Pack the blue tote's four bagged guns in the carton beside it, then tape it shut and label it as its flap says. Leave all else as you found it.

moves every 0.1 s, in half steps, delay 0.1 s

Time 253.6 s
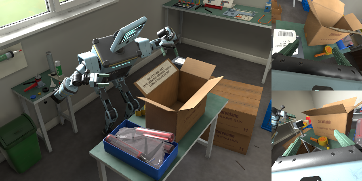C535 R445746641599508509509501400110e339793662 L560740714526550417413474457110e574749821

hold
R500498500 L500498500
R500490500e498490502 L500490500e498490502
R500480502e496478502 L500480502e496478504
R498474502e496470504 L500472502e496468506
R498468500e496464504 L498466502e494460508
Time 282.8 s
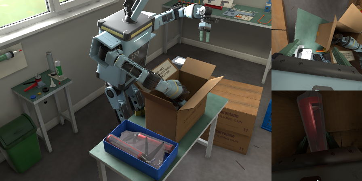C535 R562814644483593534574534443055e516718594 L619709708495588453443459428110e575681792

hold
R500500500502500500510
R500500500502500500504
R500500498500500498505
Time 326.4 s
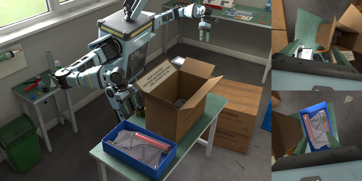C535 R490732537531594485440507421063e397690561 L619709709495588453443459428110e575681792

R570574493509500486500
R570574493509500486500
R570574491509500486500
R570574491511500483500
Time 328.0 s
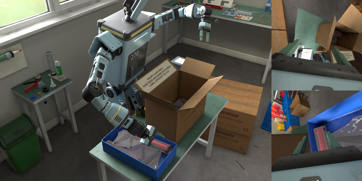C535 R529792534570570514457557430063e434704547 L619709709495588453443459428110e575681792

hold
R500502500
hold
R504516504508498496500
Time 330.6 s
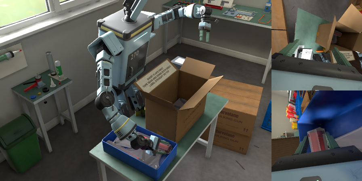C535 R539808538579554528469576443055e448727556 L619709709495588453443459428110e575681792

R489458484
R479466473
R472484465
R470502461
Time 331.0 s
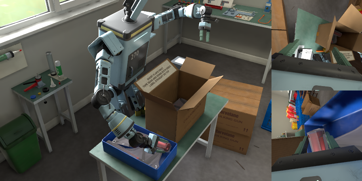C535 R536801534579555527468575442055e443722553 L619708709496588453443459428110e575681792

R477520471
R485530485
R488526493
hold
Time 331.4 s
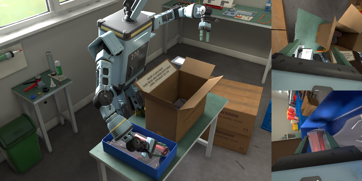C535 R533803529580554528467577446055e445724554 L619709709495588453443459428110e575681792

R490512498
hold
R490512498492494502510
R490512498492494502506
R494506498
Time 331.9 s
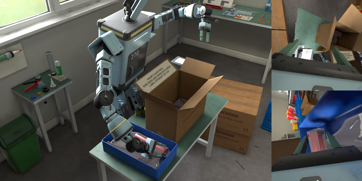C535 R532805529579555528467576445065e446725555 L619709709495588453443459428110e575681792

hold
R498502500496498502504
R498504504489498513500
R498508508483500525511e491456476
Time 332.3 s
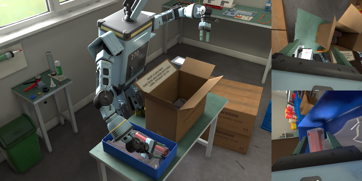C535 R532805529578557527466574442065e446725555 L619709709495588453443459428110e575681792

R496512508479500531500
R490518504477498531500
R490514502479498531500
R492512502479496531507
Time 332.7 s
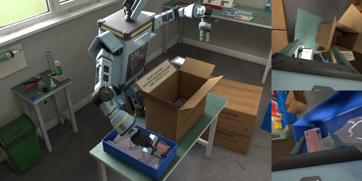C535 R532806530564575517453556431075e446715550 L619709709495588453443459428110e575681792

R494514502477496533500
R494514502477496533500
R488518501475498533500e570444495
R484520499476498535500e576448501
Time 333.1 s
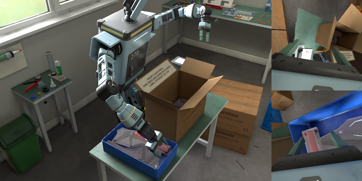C535 R532806531546589506445534424084e455702546 L619709709495588453443459428110e575681792

R478524499476498537500e580454508
R470528501476498537503e575468513
R452532508476500537500e553480512
R435534517478500535500e526492505
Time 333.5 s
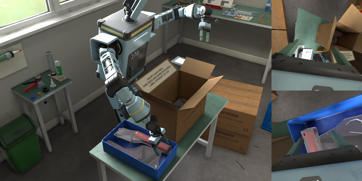C535 R532804533529595492441512420090e468692547 L620709709495588453444459428110e575681792

R417536524483500531500e492508496
R447512528491500512500e464512492
R463504526504504498500e444516493
R471516521518508489500e444524495
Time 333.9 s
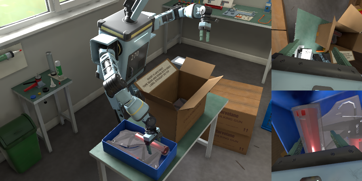C535 R519809538516598485439498421087e466692546 L619708708496588453443459428110e575681792

R484512509514506491500e464516498
R490508500506502498500
hold
R494504498500500502460
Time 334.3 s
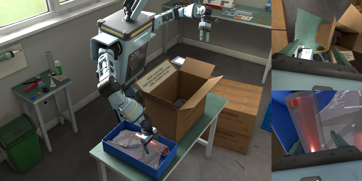C535 R516810540521597492436508424088e458695545 L619708709496588453443459428110e575681792

R496504500500500502460
R494504498500500502460
R492506496498500502460
R492506496498498502490
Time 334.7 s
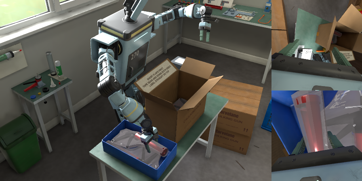C535 R517810540521597493436508424069e458695545 L619709709495588453443459428110e575681792

R492508496498498502490
R492508496498498504490
hold
hold
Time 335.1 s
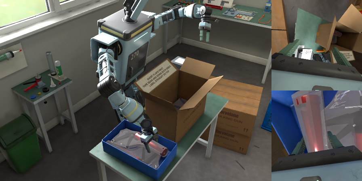C535 R517810540521597493436508424069e458695545 L619709709495588453443459428110e575681792

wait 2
R488470497507496516500e486490497
R486432501517494527500e472484495
R494408506523494529500e472482495
R494406510525494529500e490480496
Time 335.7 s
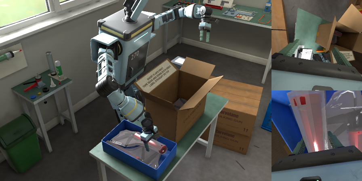C535 R515804540511599498436506423069e454693545 L619709708495588453443459428110e575681792

R494406508525494529500
R496402504523496527500
R494398500517496521500
R492394498511496514500
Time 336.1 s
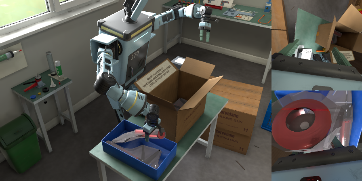C535 R513784541491598515438506422069e453688544 L619708709496588453443459428110e575681792

R486392495506492506500
R480394491506484502500
R473408489508476498500e462468502
R469426489510468496500
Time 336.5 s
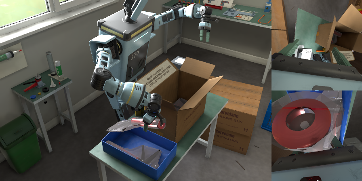C535 R510761540484597519444507418068e448680544 L619708709496588453443459428110e575681792

R466440492510464496500
R466450494510464498500
R468452493510466498500
R470450495510466496500
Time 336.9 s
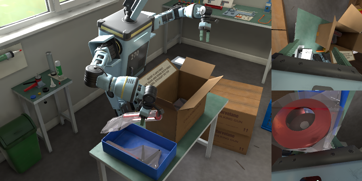C535 R503747538483596521467515407068e439677544 L619709708495588453443459428110e575681792

R472450499508464496500
R474448501506464498500
R476446503504464500500e482482505
R480442509502464500500e486480505
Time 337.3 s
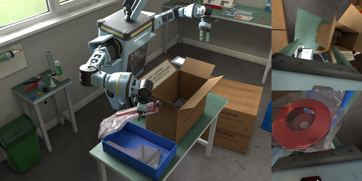C535 R497736537482596522494521402068e433676545 L619708709495588453443459428110e575681792

R485440515500464500500e488482505
R489438519498464500500
R493438520498464500500
R497436524496464500500
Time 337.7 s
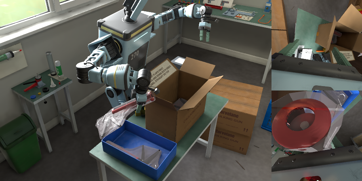C535 R494724539478596516522521405068e430672546 L619708709496588453443459428110e575681792

R499436526494464500500
R501434528492464500500
R506432534494464500500
R510432542494464500500
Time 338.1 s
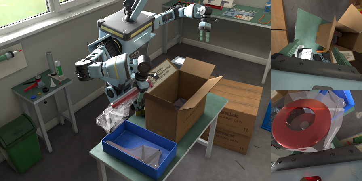C535 R493710545476597506548517414068e430669547 L619709709495588453443459428110e575681792

R525436555494466500500e532448507
R537440568496468500500e543430512
R550450580496476500500e557422517
R556462584498484502500e567430519
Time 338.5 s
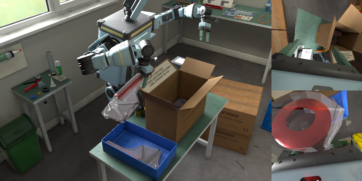C535 R498696556477597497569514429068e436658548 L619709708495588453443459428110e575681792

R560466583498488502500e575440521
R562468585498490500500e577446524
R562470585498490500500e579450530
R562470585498490500500e582454536
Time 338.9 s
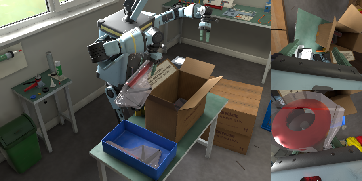C535 R511689575477597494576514436068e451645553 L619708708496588453443459428110e575681792

R564470585498488500500e582456542
R564472585500488500500e582460548
R562474585500490500500e578466550
R562476585500492500500e579472554
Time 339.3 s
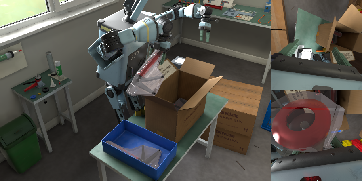C535 R525683593478597492581514443068e468636562 L619709709496588453443459428110e575681792

R564480587502494498500e575476559
R566486587502496496500e573480561
R566490587504498496500e569488563
R566496587506500496500e567494563
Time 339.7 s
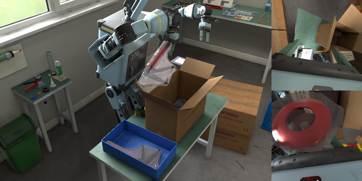C535 R539679612480598493584514447068e485631574 L619709709495588453443459428110e575681792

R566514583506500496500e567506559
R560534575504500496500e562516551
R543562554504498498500e547524530
R523584529e536534506
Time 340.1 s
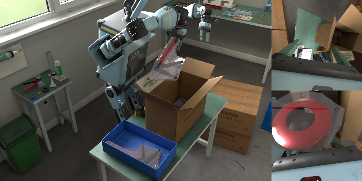C535 R552682631483599498584513448068e499632586 L619708709496588453443459428110e575681792

R508558508502500502500e520524499
R502518498
R500496498498500500500
R498504500496500502500
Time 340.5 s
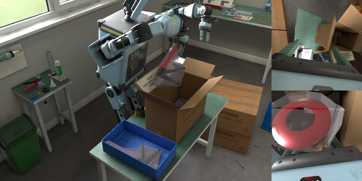C535 R556693635483599501585515449068e503636587 L620708708496588453443459428110e575680792

hold
R500502498
R500544498498498502500
R498586498500496504500
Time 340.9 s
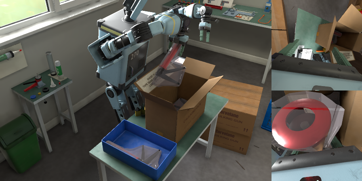C535 R556695635483599500585515449068e504637587 L619709709495588453443459428110e575681792

R500604500502496506500
R500604498502496508500e526548491
R498604500500494508500e528550497
R498604500500494508500e528554499
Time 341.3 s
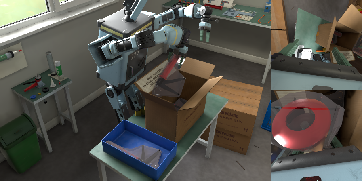C535 R555715634480598502586519452068e509647584 L619709708495588453443459428110e575681792

R500602500502494506500e526556501
R498606500502494508500e524562501
R498604498502496508500e522562503
R498600498502496506500e520560505
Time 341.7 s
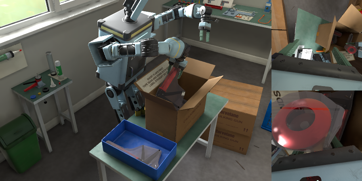C535 R555739635475597504587524457068e515660583 L619709709496588453443459428110e575681792

R496594496502500504500e516556503
R496588496500504504500e512554503
R504582504500506504500e513556511
R513582515502510504500e517560521
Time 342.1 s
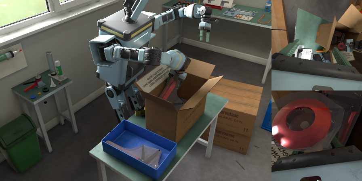C535 R554760634472596507586528458068e518673583 L619709709495588453443459428110e575681792

R519578525504514504500e517562527
R519576529506514504500e513564529
R517568525506514502500e507556526
R511560516504512500500e503548518
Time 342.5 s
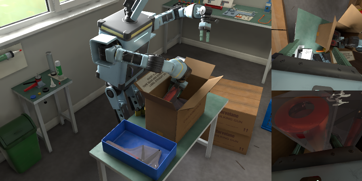C535 R558778639470595512582532452069e522687589 L619709709495588453443459428110e575681792

R508556510504510500500e501544512
R508554510504510500500e499544514
R508556510504512500500e497544516
R506550510504510500500e497540516
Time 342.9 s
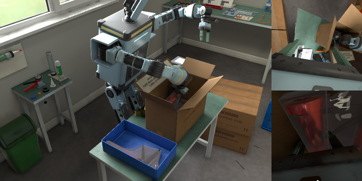C535 R560791642471594517577533446068e523698593 L619709709495588453443459428110e575681792

R502532508504506502500e496528508
R500510502e498510502
Re498500498
hold
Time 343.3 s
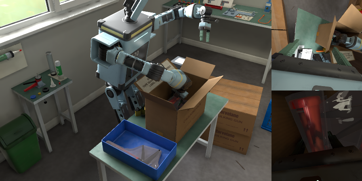C535 R561798643473594520574534442068e522704596 L619709709495588453443459428110e575681792

R500500500
hold
R500500500502500500518
hold
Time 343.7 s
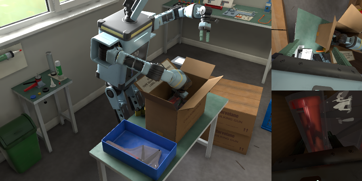C535 R561798643473594520574534442068e522704596 L619709709495588453443459428110e575681792

hold
hold
R502490498
R510464492
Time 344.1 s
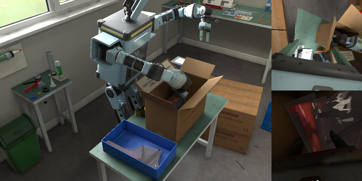C535 R561798643474594520575533442084e522703595 L619709709495588453443459428110e575681792

R516440489
R515434487
R509428486
R507414482
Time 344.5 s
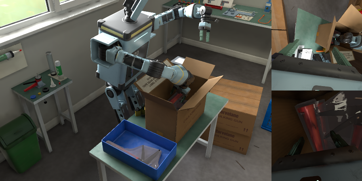C535 R564785641473594521574534443086e522697592 L619709709495588453443459428110e575681792

R501402480e491430470
R497396480e487428471
R495394480e483430471
R493396480e481436473
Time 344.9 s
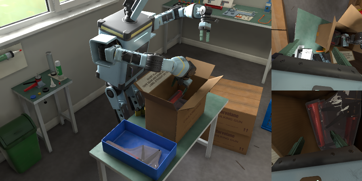C535 R564764636473594521574534443086e520683586 L619708709495588453443459428110e575681792

R493396480e479438477
R495396480e477440481
R495396478e475442483
R493398476500502500500e473446481
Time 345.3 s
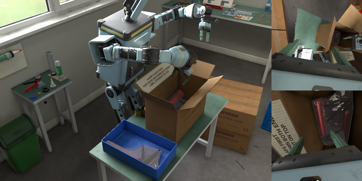C535 R563741632473594521574534443086e516669581 L619708709495588453443459428110e575681792

R485402471500508498500e463444476
R474408463498516496500
R466420456496524494503
R460444452494530494500
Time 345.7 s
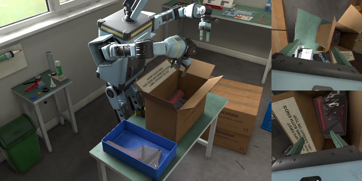C535 R559720625477595522570531436087e507656575 L619708709496588453443459428110e575681792

R458462452494534492500
R458476454494534492500
R456486456492534492500
R456490456492534492500e427472469
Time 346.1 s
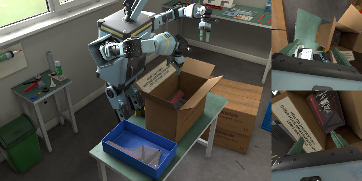C535 R550713614488597521553524419089e491649565 L619709709495588453443459428110e575681792

R458494456494536490500
R458496456494536490500
R458496456494534492500
R458496456494534492500
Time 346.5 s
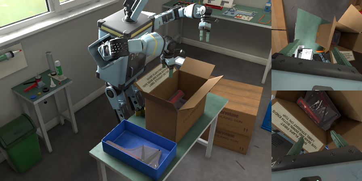C535 R540711605501599517531516406089e475644559 L619708709495588453443459428110e575681792

R458498456492534492500
R458496456492534492500
R456496456494534492500
R456496456494534492500
